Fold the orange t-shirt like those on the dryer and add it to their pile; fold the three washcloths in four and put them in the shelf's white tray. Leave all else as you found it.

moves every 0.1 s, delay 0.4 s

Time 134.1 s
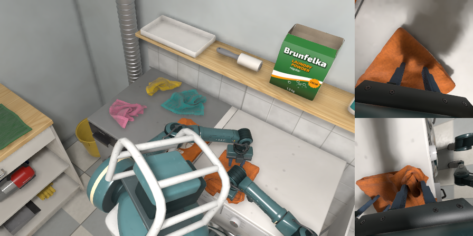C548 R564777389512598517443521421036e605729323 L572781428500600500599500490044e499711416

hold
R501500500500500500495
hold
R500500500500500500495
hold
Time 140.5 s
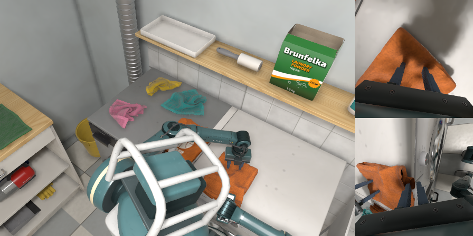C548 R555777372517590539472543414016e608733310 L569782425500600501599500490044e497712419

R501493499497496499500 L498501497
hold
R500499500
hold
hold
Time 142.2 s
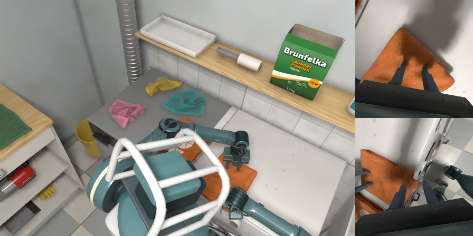C548 R560766368510596528506527404043e614722309 L567778423500600500599500488041e494710421

R512496507498481500500 L498492502499512498500
R512498508499482500500 L497493503499516497500
R512497509500481500500 L497493503499518497500
R512497510500481500500 L495493505499518497500
R513498511500481500500 L494493506499518497500
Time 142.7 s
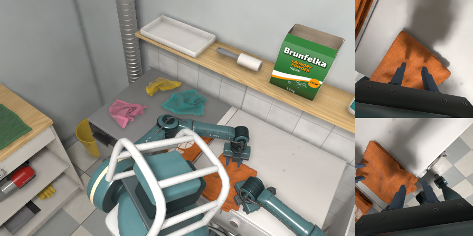C548 R568761370505598521535518408043e617713305 L567772423501600499598499482041e492707423

R513498512500481500500 L494494506498518497500
R513498513500481501500 L494494506498518497500
R513499513500481501500 L493495507499518497500
R513499513500480500500 L493495508499519497500
R513498514500480500500 L493495508499518497500
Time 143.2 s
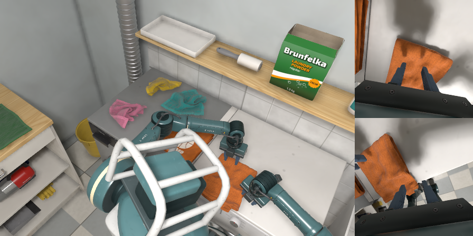C548 R574759375497598521565517426043e618710302 L564768426505600497587494452041e487705426

R513498514500481500500 L493495507499518497500
R512499514500481500500 L494496507499518497500
R511499513500481500500 L495497506498518497500
R511499513500481500500 L495498506498518497500
R510500513501481500500 L497499506499518497500
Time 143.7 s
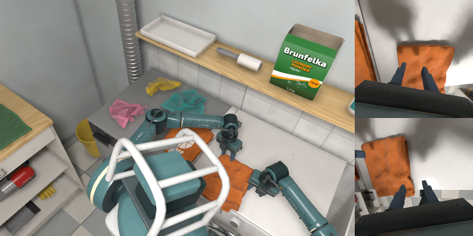C548 R582758383488598517589518457043e618709304 L560765430509599491563487423041e481705429

R509501513502481500500 L498500505500518496500
R508501512503481500500 L499501503501517495500
R506501513504482500500e498498507 L500501502501517495500
R505502514505482500500 L500501503501517495500
R504504515505482500500 L500502503501517495500
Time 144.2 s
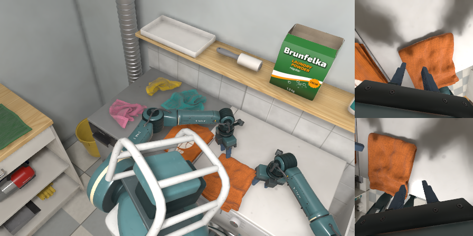C548 R588758389483598513598518488043e617709310 L558764433511598486535483408041e478705430

R503506516505481500500 L500503503501517495500
R502506516505481499500 L500503503501517495500
R501506516505482499500 L501503503501516495500
R500507517504482500500 L501503503500516495500
R499508517504482500500 L501504503500517495500
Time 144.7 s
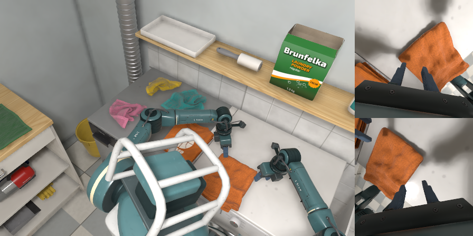C548 R591760398478597514595518527043e615709316 L558764435515597483499483402041e476707431

R498509517505481500500 L501505503501517495500
R497509517505482500500 L501505503501517495500
R497509516504483500500 L501504503501516495500
R497508515504484500500 L501504503501514495500
R497506512503488500500 L501503502501511496500
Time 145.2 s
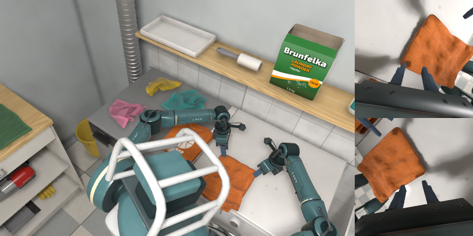C548 R592764407474596513579514559043e611711324 L558766436518596478466485407041e475709431

R498503508502493499500 L501502501500507498500
R499502503501496499500 L500501500500503499500
L500500500
hold
hold
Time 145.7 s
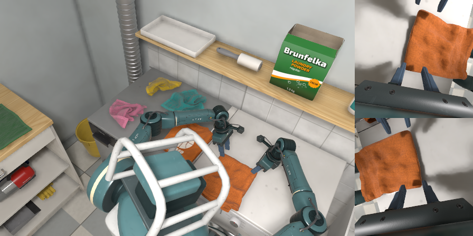C548 R590768415470595511560510579043e606713333 L558769438520595475443491419041e476711430

R501502501 L500503500500500500503
R501505501 L501506500
R500510501 L501510500
R500514501500501501500 L502512501
R500517502 L502515502499500501500
R500518502499500501500 L502516501
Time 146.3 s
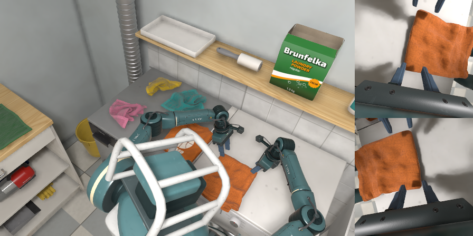C548 R590768415470595511558509581043e605713334 L558769438520595475441491419041e476711430

R499517502 L502515501
R500514502 L502513501
R500511501 L502510501
R500507501 L501507500
L500504500
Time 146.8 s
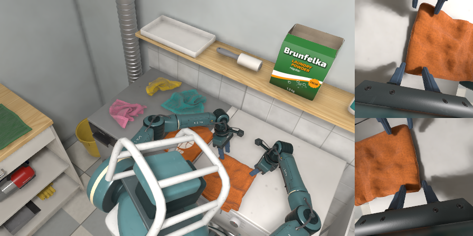C548 R590776416469594511558510581043e603717335 L559776438519595474441490420044e479714428

R500501500
hold
hold
hold
hold
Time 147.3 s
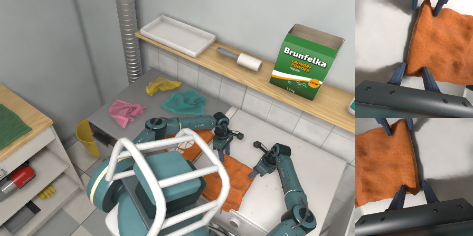C548 R590781417469594511558510581043e601719337 L560781438519595474441490420044e480717427

R500501500 L500501500
R500503501 L501502500
R499504501 L501503500
R499503500 L501503499
R499503500 L500503499
R499503500 L500503499
L501503499
R499502500
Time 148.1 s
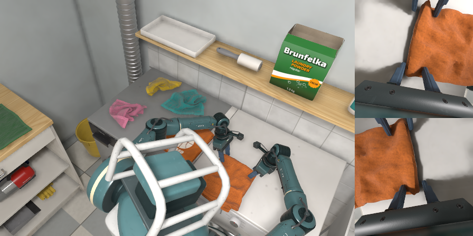C548 R590782417469594511558510581043e601719337 L560782438519595474441490420044e481717427

L500502500
R499503501 L500502500
hold
R500502500
hold
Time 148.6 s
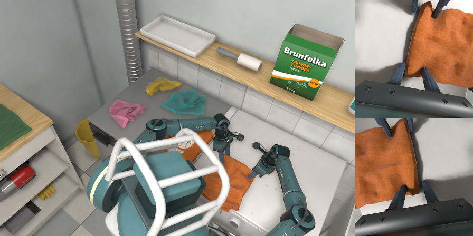C548 R589783417469594511558510581043e601720337 L560783438519595474441490420044e481717426

hold
R500502500500501500497 L500502500500500500497
hold
R500502500500500500497 L501503499
L501503499500500500496
R500502501500500500497 L500503500500500500508
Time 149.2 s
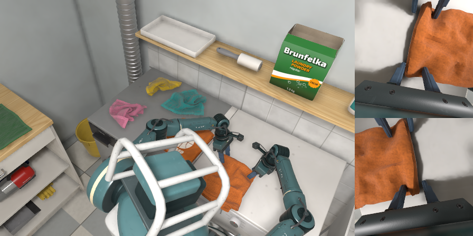C548 R589783417469594511558510581043e600720337 L560783438519595474441490420044e481717426

L501503500500499500497
R501502501500500500497 L501504500
L500504500500500500497
R500503501500500500497
L500504501500500500497
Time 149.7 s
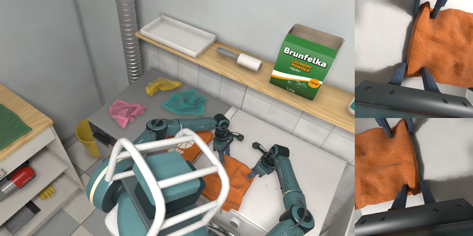C548 R589783417469594510559511580034e600720337 L560783438519595474441489420042e481717426

R500504500500500499497
L501504501501500500497
R501504501500500500497
R501504501 L500504500500500500497
R501504500500500500497
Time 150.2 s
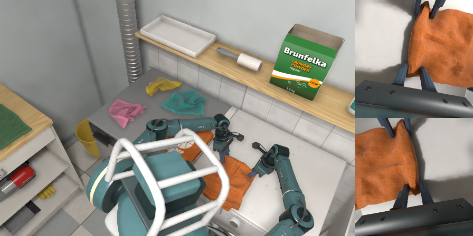C548 R589783417468594510559511580026e600720338 L560783438519594473442489420032e481718426

L500504501500500500497
R500504500500500500497
L501504501501500500497
R500504500500500500497
L500504501500500500497
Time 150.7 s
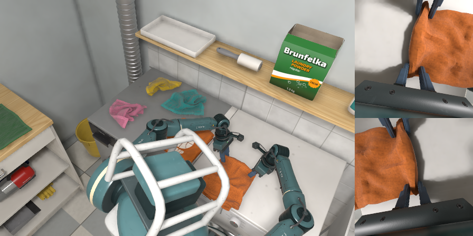C548 R589783417469594510558511580022e600720338 L560783438519594473441489420025e481718426

R501504501500501500497
L500504501500499500497
R500505500500500500497
L500505501501500500497
R500504500500500499497
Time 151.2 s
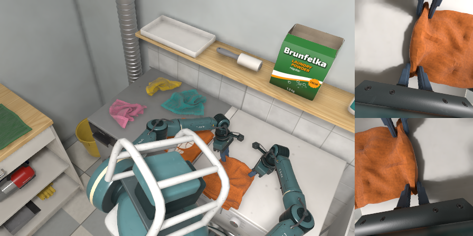C548 R589783417469594511558511580015e600720337 L561783438519594473441489420020e481717426

hold
hold
L500504501
hold
hold
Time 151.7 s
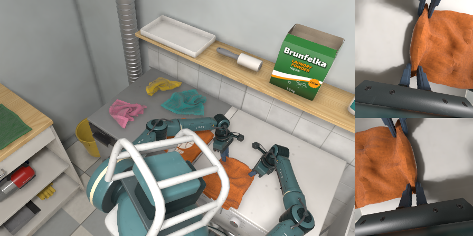C548 R589783417469594511559510580012e600720337 L561783438519594474441489420016e481717426

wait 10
R500504500499500500496 L500504501500500500494
hold
R500504501500500500497
L500505501500500500496
hold
hold
hold
L500505501501500501497
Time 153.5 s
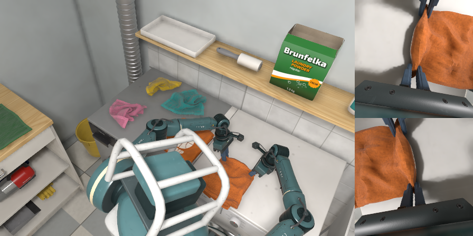C548 R589783417469595511559510580007e600720337 L561783437519594473441489420012e481717426

L500505501501500501497
L500505501500499500497
hold
L500505501500500500497
hold
hold
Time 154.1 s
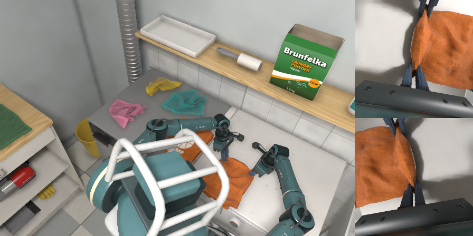C548 R589783417469594511559510580007e600720337 L561783437519595473441489420010e482717426

R501501500 L499502501501500500500
R501497500 L499498501
R501491500501500499500 L499492502502500500497
R501484500 L499486502
R502477501502500499500 L499479502502499499500
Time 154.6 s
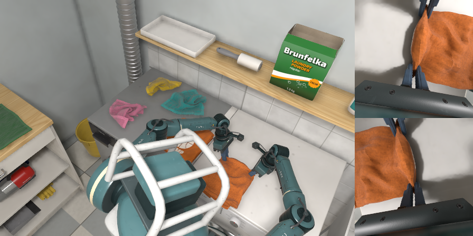C548 R589783417469594511559510580007e600720337 L561783438519594473441489420009e481717426

R502473501502499498500 L500475501503499498500
R501471500503499497500 L500472501504500498500
R501471500504500497500 L500471500504500497500
R501471500505500497500 L501471500505500496500
R500470500505500497500 L500471500505500497500
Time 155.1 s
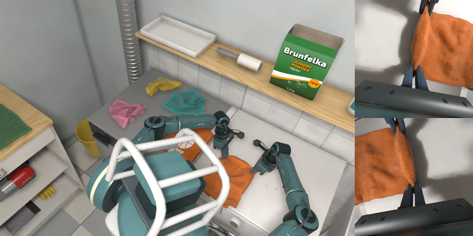C548 R589777417470595512559508580007e603717336 L560777438520595476442492419008e479714428

R500470500504500497500 L500470500505500497500
R500471501504500496500 L500471500504500497500
R500471501505500496500 L500471501504500497500
R501470500505500497500 L500470500505501496500
R501470500505500497500 L500470500506501496500
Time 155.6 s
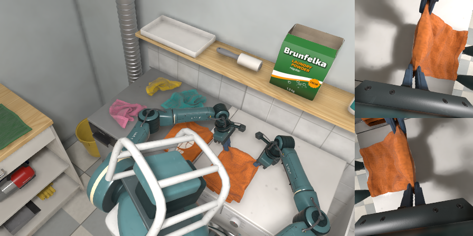C548 R590762417475595519558499581007e607710332 L561762438525595483442501419008e473707432

R500470501506500496500 L501470501506500496500
R501470502507500495500 L501470501506500496500
R502470502507500495500 L501470502507500495500
R502470502507500495500 L502470503507500495500
R502470503507500495500 L503470503507500495500
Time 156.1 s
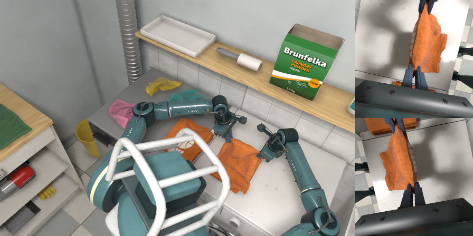C548 R590746417481594527558489580007e610703329 L561746438531595492442512420008e469700434

R503470504507500495500 L504470504507500495500
R504470505507500495500 L504470505507500495500
R504471505507500495500 L503472505507500495500
R503472505507500495500 L503473505507500495500
R503476504506500496500 L503476504506500495497
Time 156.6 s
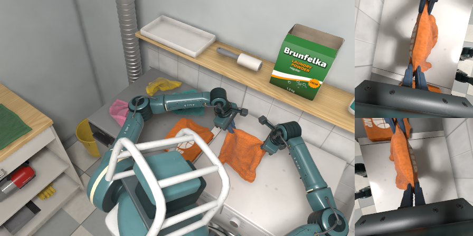C548 R591728419491591540556472578007e612696326 L562728440540591505444529422008e466692434

R503481504505500496500 L503480504505500496500
R503486503503500497500 L502486503503500498500
R501490502502500498500 L502491502502500499500
L501496501
R500499500
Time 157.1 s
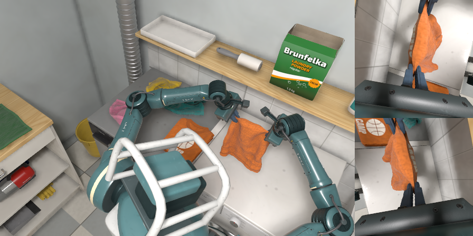C548 R593712421498586551553457573007e612690325 L564712442549586516447543427008e465686434

hold
hold
hold
hold
hold
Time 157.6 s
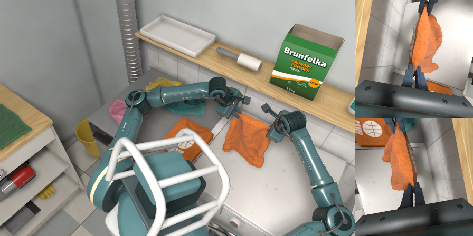C548 R593708422501584554552453572007e612689325 L564708443550584519448547428008e465684434

hold
hold
B500501500
B499504500
B497510500
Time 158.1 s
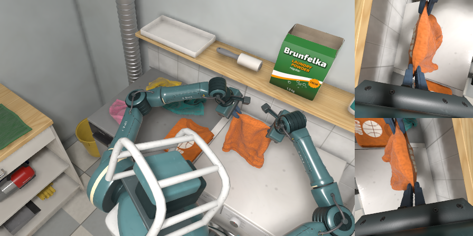C548 R593708422501584554552453572007e612689325 L564708443550584519448547428008e465684434

B494516500
B493522500
B491526499
B490530499
B490533500
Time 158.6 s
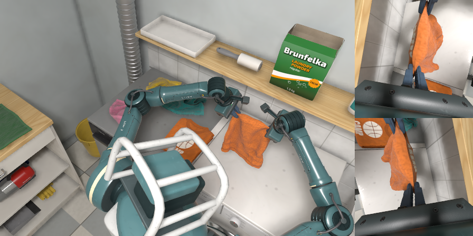C548 R593708423501584554552453572007e610689326 L564708443550584519448547428008e464684434

B489535500
B489535499
B489535499
B489533500
B490531500
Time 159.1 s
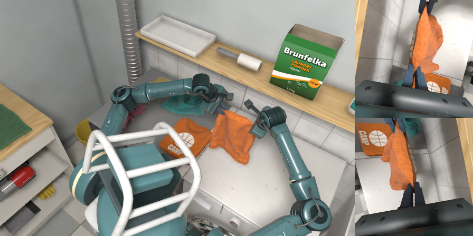C548 R577708427501584554552453572007e595689331 L548708448550584519448547428008e449684439

B491528500
B492524499
B494518499
B496512500
B498507500
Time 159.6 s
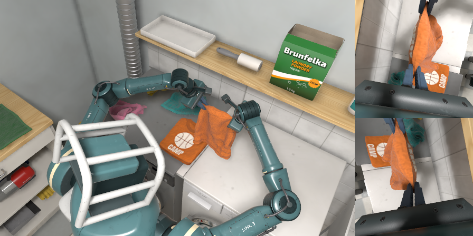C548 R560708433501584554552453572007e577689337 L531708454550584519448547428008e431684445

B499504500
B500506500
B500513500
B500521500
B500527500
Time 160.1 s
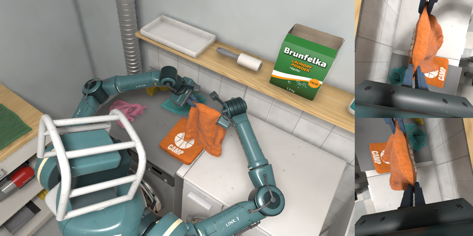C548 R550708436501584554552453572007e568689339 L521708457550584518448547428008e422684448

B500531500
B500533500
B500532500
B500528500
B500523500
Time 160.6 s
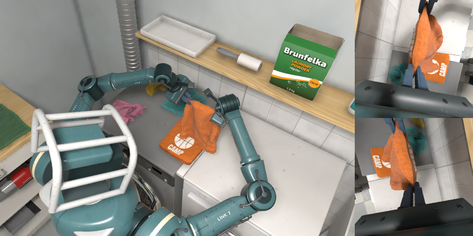C548 R543708441501584554552453571007e561689344 L514708462550584518448547428008e415684453

B500517500
B500510500
hold
hold
B500500500
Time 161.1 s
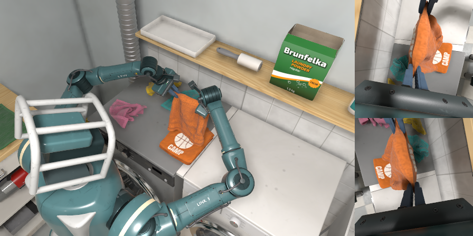C548 R531708450501584554552453572007e548689354 L502708471550584518448547428008e402684463

hold
hold
hold
hold
hold
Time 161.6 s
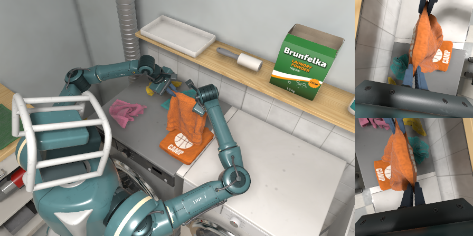C548 R528708452501584554552453571007e546689355 L499708473550584518448547429008e400684464

hold
hold
hold
hold
hold
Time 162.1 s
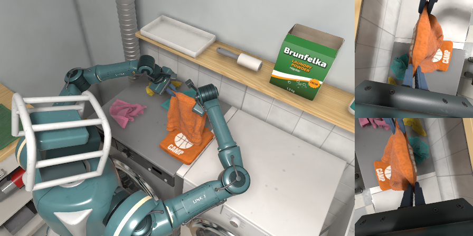C548 R528708452501584554552453571007e546689355 L499708473550584518448547428008e400684464

hold
hold
hold
hold
R502500502501500499500 L502500502501500499500
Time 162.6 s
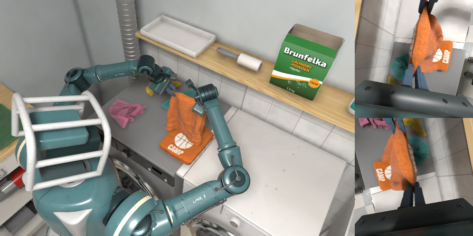C548 R528708452501584554552453572007e546689355 L499708473550584518448547428008e400684464

R504500505502500498500 L504500506502500498500
R506500509503500498500 L506500510503500498500
R509500513505500497500 L509500513505500497500
R512500517506500496500 L512500516506500495500
R514500520507500495500 L514500519507500494500
R515500521508500494500 L515500521507500494500
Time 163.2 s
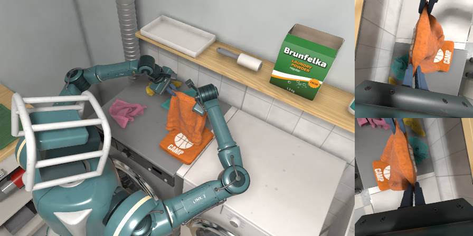C548 R529708453502583555551452571007e546689356 L500708475551583520449548429008e400685464

R516500521509500494500 L516500522508501494500
R516500522509500494500 L516499522508501494500
R516500522508500494500 L516500521508500494500
R516501522508500494500 L516501521508500494500
R516502521508500494500 L516502522508500494500
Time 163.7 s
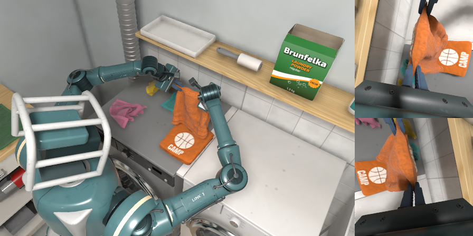C548 R534708462508578563548442566006e545690358 L505708483557577527452558434007e402686464

R515503520508500495500 L515502521508500494500
R514503520507500495500 L514503519507500494500
R512503517506500495500 L511503517506500495500
R510502513505500496500 L509503514505500496500
R507502509504500498500 L507502510504500497500
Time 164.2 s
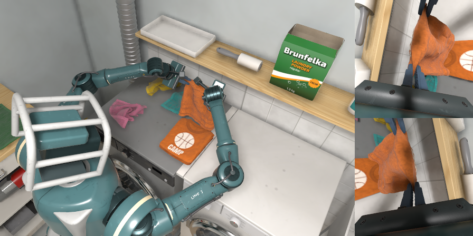C548 R544709475516565575540427555006e543693362 L515709496566565538459573445007e407689463

R504501506503501498500 L505501506
R502500503 L502500503501500499500
hold
R500500500
hold
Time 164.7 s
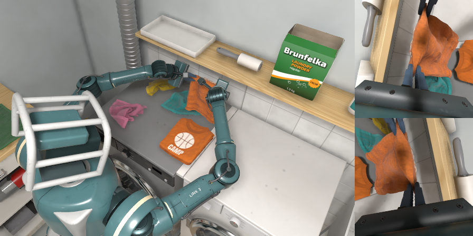C548 R550710483520556580534419548006e541696365 L520711504570556544465581452007e410693462

hold
hold
hold
hold
hold
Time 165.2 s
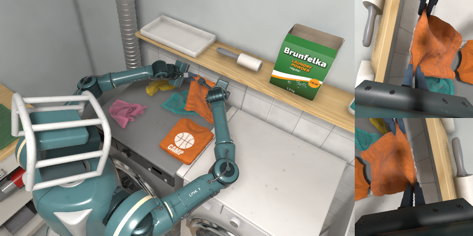C548 R550711484521554581534418546006e540696366 L521711505571555544466582453007e411693462

R501502501 L500502501
R501505502 L501505502
R501509502 L502509502
R502512503 L502512502
R502515503 L501516503
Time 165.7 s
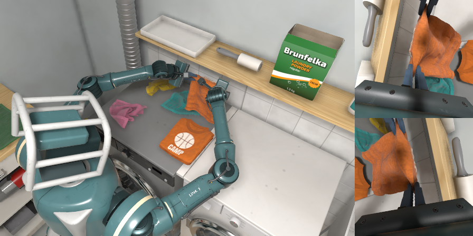C548 R550711484521555581534418546006e540696366 L521711505571555544466582453007e411693462

R501518503 L501518504501499499500
R501521503 L501520503
R501521502 L501521501
R500522500 L500522500
R499521498500499501500 L499521499
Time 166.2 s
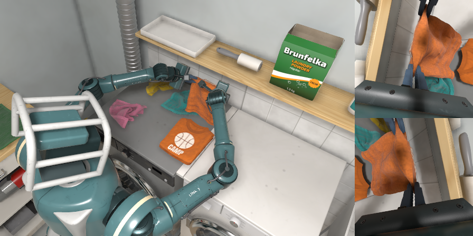C548 R551715485521555581534418546006e540699367 L522715506571555544466582454007e411696462

R496517493 L495517494499500500500
R493513489499500501500 L492513489499500501500
R490507485 L489507485499500501500
R488503482499500500500 L487503483499500501500
R488501481499500501500 L487501482499500501500
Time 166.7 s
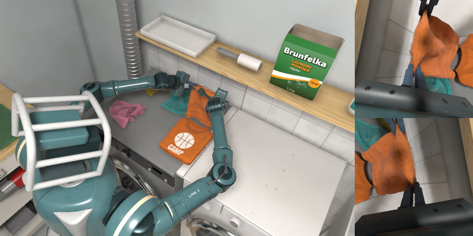C548 R551727486521555581534418546006e539704366 L522727507571554545467582454007e411701462

R488501482499500501500 L488501481499500501500
R488501482499500501500 L487502482499500501500
R487502482498500501500 L487502482499500501500
R488503482 L487502482499500501500
R488504482499500501500 L488504482498500501500
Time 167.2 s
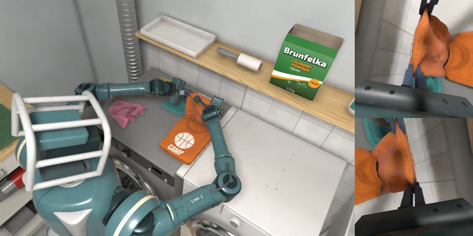C548 R546732477519556580535420548006e544707359 L516731499570556544465581452007e404703464

R488506483499500501500 L488507483e488499502
R489509484498500501500 L488509484499500501500e488499502
R489512485 L489511485499500501500e490503501
R490513485498500501500 L490512485498500501500e492507500
R490513486 L490513485
